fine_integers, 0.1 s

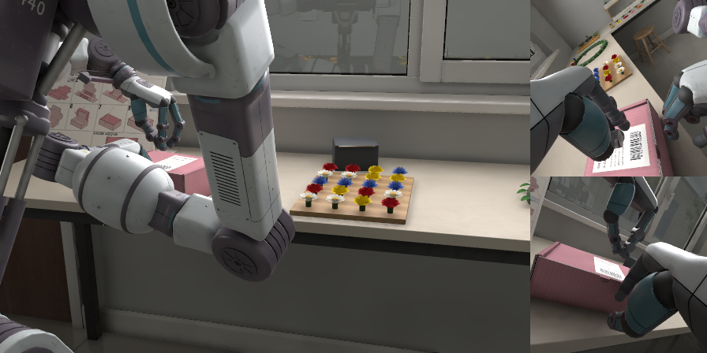R 497 257 806, 58 -1 -82, 77 -33 55, 10, tips 21 36 154, 23 79 155, 9 54 93. L 590 254 885, 3 -17 -98, -17 97 -18, 0, tips 17 -48 149, 32 -63 155, 4 -70 155. Base. Camera -542 -617 1199, 85 45 -28, 46 -89 -2
49723,25717,80573,21962,15592,6859,986,2092,3645,15370,2320,7914,15496,863,5427,9288,58989,25442,88468,-2737,30999,-2735,0,1718,-4831,14894,3210,-6279,15502,389,-7006,15459,0,0,0

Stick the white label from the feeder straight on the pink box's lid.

47158,23404,83697,21957,15575,6842,2453,2193,2539,15370,2220,9073,15497,862,5432,9223,57878,29405,91194,-2738,31016,-2721,4890,1817,-2076,15156,3336,-9204,15793,486,-8987,15573,-15,16,2
